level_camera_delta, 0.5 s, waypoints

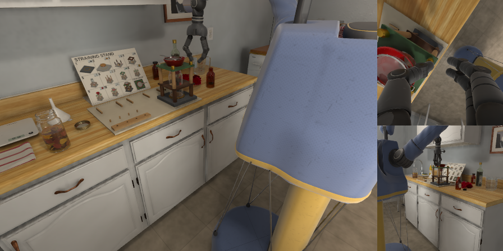R 33 252 1143, -6 100 2, 94 6 -33, 29, tips 0 -26 175, 15 25 178, -15 25 178. Base. Camera 1426, -1 52 86, 100 2 0

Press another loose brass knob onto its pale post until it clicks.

R501510501500500500502t500497503i500500500m500500500 B500500500
